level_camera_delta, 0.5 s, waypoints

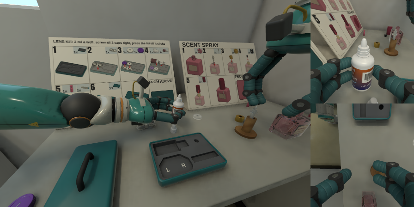R 228 86 181, 0 100 -1, -30 1 95, 32, tips 0 -25 145, 12 24 147, -12 24 147. L 64 153 274, 90 21 38, 39 1 -92, 26, tips 0 22 145, 12 -21 146, -12 -21 146. Base. Head -14 26. Camera 217, 0 44 90, 100 0 0

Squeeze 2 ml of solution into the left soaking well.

R500500500500500500501t500499500i500500500m500500500 L408479453497530507485t500488496i500509498m500509498 B500500500 E500499
